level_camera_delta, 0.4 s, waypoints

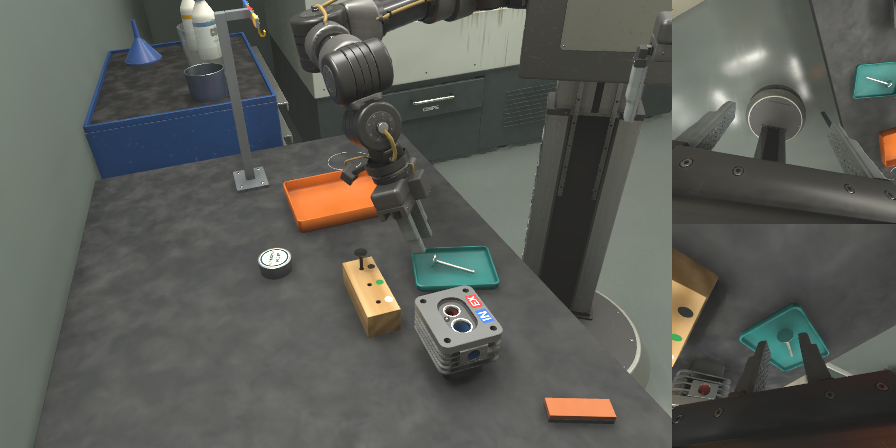R 102 508 689, 35 93 -14, 37 0 93, 35. L 424 292 628, 0 100 0, -94 0 34, 110. Camera 566, -4 56 83, 100 7 0

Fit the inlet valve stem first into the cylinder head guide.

R514537495500500500500 L501500500500500500500
